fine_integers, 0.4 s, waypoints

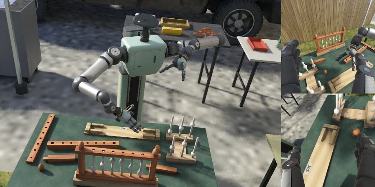R 535 -221 945, 0 77 -64, 100 -5 -6, 126, tips 0 -75 145, 23 74 147, 0 74 147, -23 74 147. L 516 2 1266, 62 -74 -24, -78 -62 -12, 126, tips 0 76 145, 23 -74 147, 0 -74 147, -23 -74 147. Base. Camera 1879 -827 2199, -74 34 -57, 36 93 9
53510,-22062,94504,-17523,-16260,-7572,12610,0,-7530,14509,2303,7365,14673,0,7365,14673,-2303,7364,14673,51600,183,126638,19075,-10403,15842,12610,0,7575,14486,2303,-7404,14655,0,-7404,14655,-2303,-7404,14655,0,0,0

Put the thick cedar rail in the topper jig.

54488,-36897,89781,-19087,-16931,-5652,12610,0,-7528,14510,2303,7360,14675,0,7360,14675,-2303,7360,14675,51589,180,126639,19067,-10398,15850,12610,0,7575,14486,2303,-7404,14655,0,-7404,14655,-2303,-7404,14655,0,-1,0
